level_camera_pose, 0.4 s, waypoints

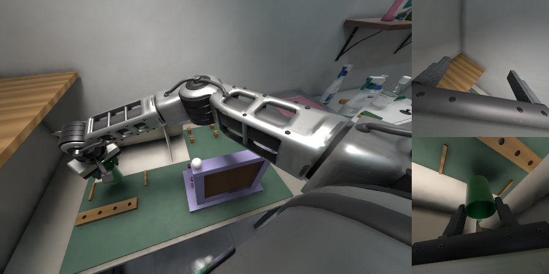R -344 418 252, -29 94 19, -53 0 -85, 54. L -364 -231 283, -64 45 62, 70 0 72, 110. Base. Head -29 46. Camera 574, 0 72 70, 100 0 0
R414604313471594519447500415054 L409442321436545562570500572110 B500500500 E500500

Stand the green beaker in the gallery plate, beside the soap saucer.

R418584315474594522434500425051
